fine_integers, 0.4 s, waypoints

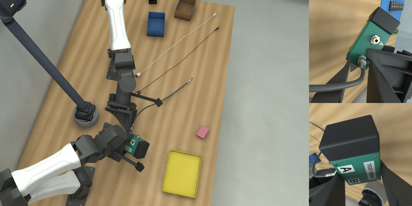R 211 -127 954, 15 61 -78, -20 -76 -63, 60. L 203 -76 968, 1 -78 -62, -16 -62 77, 32. Camera 351 -604 2168, -6 48 -88, 98 20 4
21081,-12714,95363,-24491,3102,-951,5978,20334,-7591,96830,22377,-1749,1026,3169

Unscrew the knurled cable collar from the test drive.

21088,-12712,95388,-24489,3101,-958,4969,20378,-7673,97024,22285,-2076,1221,3162
